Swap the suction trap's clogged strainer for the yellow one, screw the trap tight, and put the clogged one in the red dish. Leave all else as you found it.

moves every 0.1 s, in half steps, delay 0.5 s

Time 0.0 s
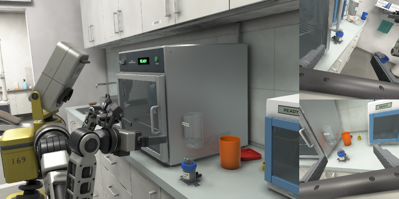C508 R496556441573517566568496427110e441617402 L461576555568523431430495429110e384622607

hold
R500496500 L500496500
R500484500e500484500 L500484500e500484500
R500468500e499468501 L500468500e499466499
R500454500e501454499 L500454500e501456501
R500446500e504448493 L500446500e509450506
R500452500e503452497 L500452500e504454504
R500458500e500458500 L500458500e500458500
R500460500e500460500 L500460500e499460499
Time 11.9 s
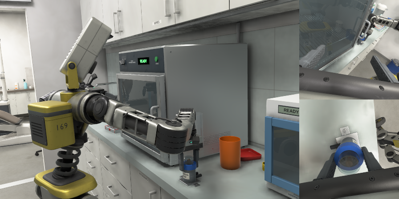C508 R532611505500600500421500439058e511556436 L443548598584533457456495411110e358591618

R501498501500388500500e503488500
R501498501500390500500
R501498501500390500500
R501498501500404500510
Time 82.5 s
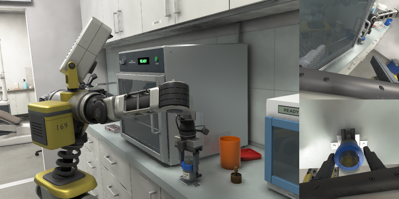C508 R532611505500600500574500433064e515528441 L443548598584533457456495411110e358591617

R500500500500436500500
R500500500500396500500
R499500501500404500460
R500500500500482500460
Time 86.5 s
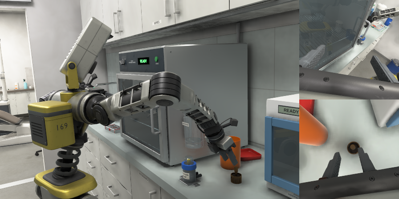C508 R576605499547584526546502411042e509523437 L443548598584533457456495411110e358591618

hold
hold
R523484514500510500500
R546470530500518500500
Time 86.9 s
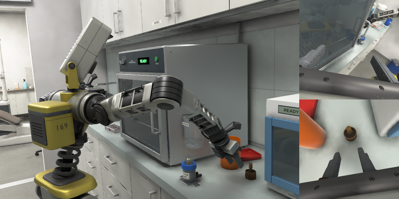C508 R578607498550582529549500413042e510524437 L443548598584533457456495411110e358591618

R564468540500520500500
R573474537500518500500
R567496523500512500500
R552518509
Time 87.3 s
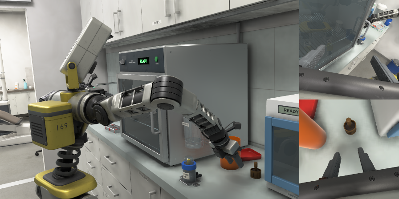C508 R579606499550582528549500413042e510526437 L443548598584533457456495411110e358591618

R535530501
R520530497
R508518497500500500500
R501506499
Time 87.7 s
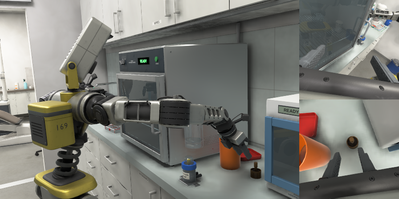C508 R593600507553582521536501407042e517550442 L443548598584533457456495411110e358591618

hold
hold
R504518501499500499500
R509534503499498499500
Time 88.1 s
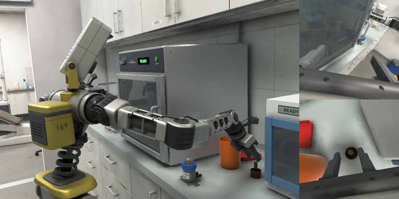C508 R599606507553582521535500407042e518558445 L443548598584533457456495411110e358591618

R506534503
R503522500
R500512500
hold
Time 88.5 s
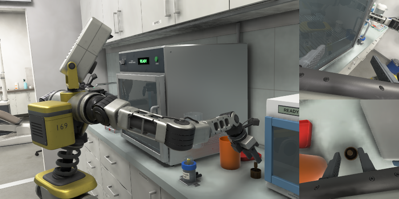C508 R600608506554582520535500406042e518559446 L442548598584533457456495411110e358591618

hold
R500498500500500500460
R500498500500500500460
R500498500500500500476
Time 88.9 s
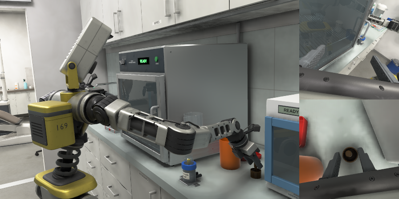C508 R600613507553582521536500407042e518561447 L443548598584533457456495411110e358591618

hold
R500498500
R500484500
R500468500
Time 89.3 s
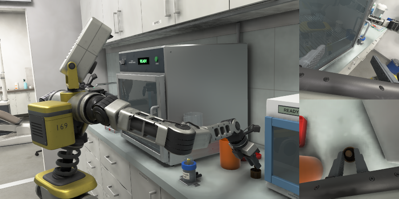C508 R600613507553582521536500407012e518561447 L443548598584533457456495411110e358591618

R500468500
R500478500
R500488500
hold
hold
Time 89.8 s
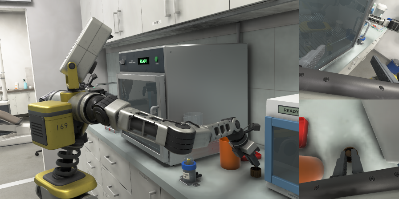C508 R601609507553582520536500407012e519560446 L443548598584533457456495411110e358591618

hold
R473494502500492500500
R449486506499486501500
R451478514500484503500
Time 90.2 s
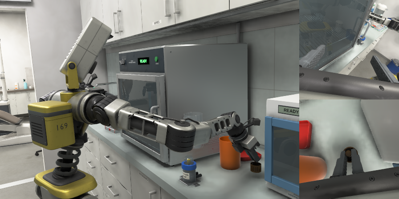C508 R600606507553582520536500407012e519559446 L443548598584533457456495411110e358591618

R472472523500484503500
R509462534500480503500
R539456543500476503500
R560462550500472500500
R569472553500470497500
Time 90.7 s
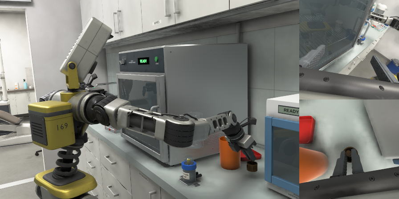C508 R594604508552582523542499409012e517551442 L443548598584533457456495411110e358591618

R570494551501470496500
R566514544501472496500
R549524533501478496500
R530522518500486497500
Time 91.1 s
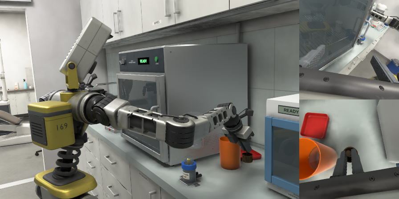C508 R597596516545583532557501418012e521561452 L443548598584533457456495411110e358591618

R514514505
hold
hold
hold
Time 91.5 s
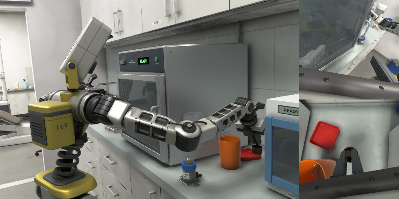C508 R612596526538582542573501432012e528565472 L443548598584533457456495410110e358591618

hold
hold
R501500499
hold
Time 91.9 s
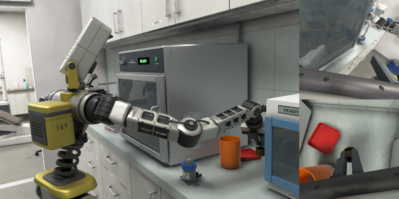C508 R614598528537582543576500435012e529565475 L443548598584533457456495411110e358591618

hold
R500500500
hold
B500500501
B502500511
B507500528
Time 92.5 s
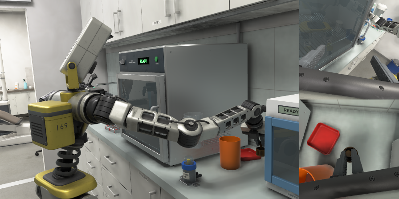C508 R614598527537582543576500435012e529565475 L443548598584533457456495411110e358591618

R499500504 B511500544
R499502507500498500500 B512501550
R500500503 L499500501 B511501546
B508500532
B503500513
R503502494 L503500497
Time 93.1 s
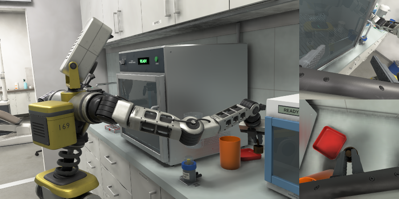C508 R615598545534582546581500441012e533565486 L438548602587533463462495407110e352591615

hold
hold
hold
R500526500
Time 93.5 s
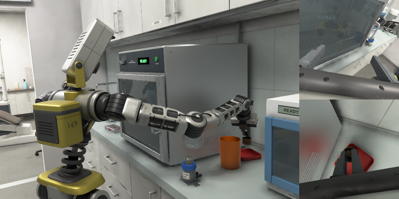C508 R613598569529582549587500450012e538565501 L432548608590533472472495404110e345591612

R500550497
R501558499
R500550500
R499536501
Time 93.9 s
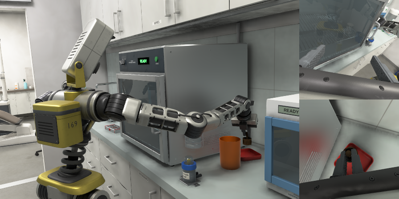C508 R613598567529582550586500449012e538565500 L432548607590533472471495404110e345591612

R500522500
R500510500
hold
hold
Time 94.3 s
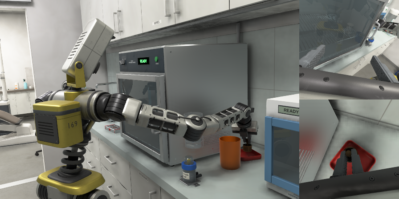C508 R613609567529582550586500449012e537568501 L432548607590533472472495404110e345591612

hold
hold
R501502499499500501530
hold
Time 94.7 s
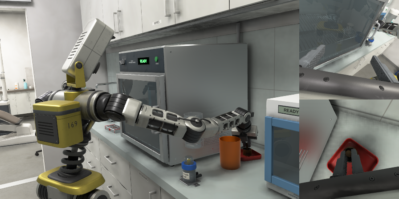C508 R613612567529582550586500450012e536569501 L432548607590533472472495404110e345591612

R499500501
hold
R500484500
R501458499
R501438499501500499500
R500438494503500497500
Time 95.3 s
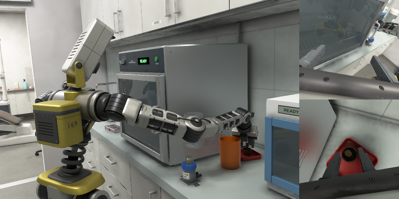C508 R613612566529582549586500449042e536569501 L432548607590533472472495404110e345591612

R489442489504500499528
R466442481
R447444477
R436448477499500501500
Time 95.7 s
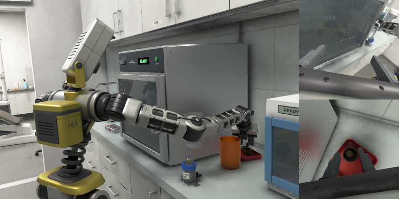C508 R613606566529582549586500449042e537567500 L432548607590533472472495404110e345591612

R443458481497500503500
R459472488
R477484492499500501500
R490494496
